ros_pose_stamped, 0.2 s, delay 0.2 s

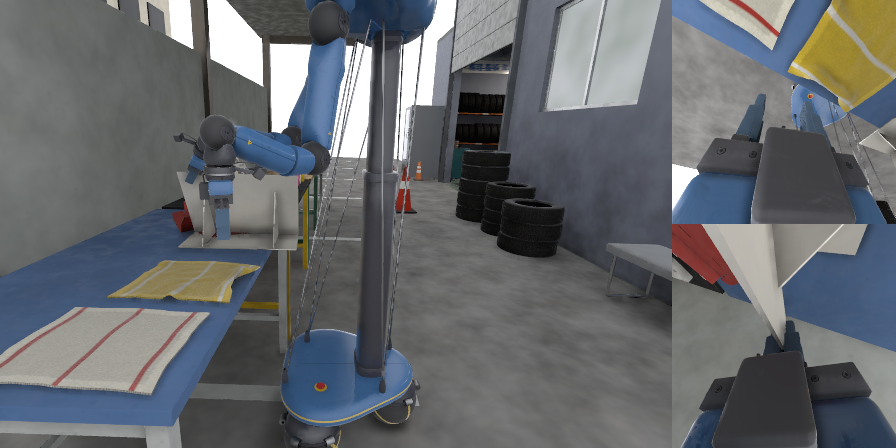R 558 29 1045, 53 -42 -74, -1 87 -50, 7. L 318 496 992, 0 0 -100, 26 -96 0, 50. Base. Camera 85 1308 1232, -4 -97 -26, -100 3 3
right_pose: {position: {x: 0.5579, y: 0.0292, z: 1.0449}, orientation: {x: -0.078, y: 0.929, z: -0.247, w: 0.264}}
right_gripper: {position: 0.0073}
left_pose: {position: {x: 0.3181, y: 0.4960, z: 0.9919}, orientation: {x: -0.991, y: -0.134, z: 0.002, w: 0.001}}
left_gripper: {position: 0.0504}
base: {forward: 0.0000, left: 0.0000, turn_left: 0.000}

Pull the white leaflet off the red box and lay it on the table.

right_pose: {position: {x: 0.5727, y: 0.0128, z: 1.0567}, orientation: {x: -0.060, y: 0.941, z: -0.223, w: 0.249}}
right_gripper: {position: 0.0000}
left_pose: {position: {x: 0.3532, y: 0.4639, z: 0.9724}, orientation: {x: -0.993, y: -0.101, z: -0.012, w: -0.061}}
